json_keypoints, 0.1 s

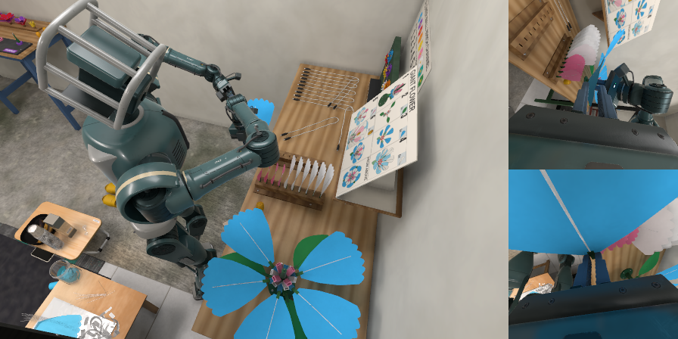R 391 46 1005, 11 -31 -95, 78 -56 27, 9. L 407 224 1077, 29 -91 -29, -25 -37 90, 17. Base. Camera 180 -656 1877, 18 56 -81, 94 -34 -3
{"right": {"points": [377.1, 83.1, 1118.9, 379.2, 54.5, 1001.5, 402.0, 38.3, 1009.4]}, "left": {"points": [373.1, 333.8, 1111.9, 402.8, 217.5, 1093.6, 412.1, 231.2, 1060.0]}, "base": [0.0, 0.0, 0.000]}

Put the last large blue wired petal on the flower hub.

{"right": {"points": [377.2, 82.9, 1118.8, 382.9, 51.8, 1002.7, 398.6, 40.6, 1008.2]}, "left": {"points": [371.9, 336.6, 1112.2, 401.8, 220.3, 1094.1, 411.2, 234.0, 1060.5]}}
